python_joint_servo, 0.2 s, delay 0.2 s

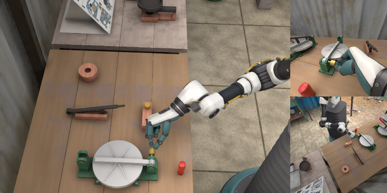R joints 0 32 112 29 -42 54, 528 -316 66, 47 53 -71, 85 -48 20, 0, tips 14 41 123, 16 53 125, 6 44 68, -10 41 61, -22 40 55. Torso joints 329. Base. Camera 827 159 1148, -28 -51 -82, -89 46 1
arm.servo_j([-0.005, 0.561, 1.952, 0.503, -0.729, 0.937])
arm.gripper.move(0.000)
arm.move_thumb(0.014, 0.041, 0.123)
arm.move_index(0.016, 0.053, 0.125)
arm.move_middle(0.006, 0.044, 0.068)
arm.move_ring(-0.010, 0.041, 0.061)
arm.move_little(-0.022, 0.040, 0.055)
torso.move(0.329)
base.move(0.000, 0.000, 0.000)

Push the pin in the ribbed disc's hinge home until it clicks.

arm.servo_j([0.033, 0.485, 1.955, 0.487, -0.766, 0.893])
arm.move_thumb(0.015, 0.044, 0.122)
arm.move_index(0.018, 0.049, 0.124)
arm.move_middle(0.006, 0.044, 0.067)
base.move(0.000, 0.000, 0.001)
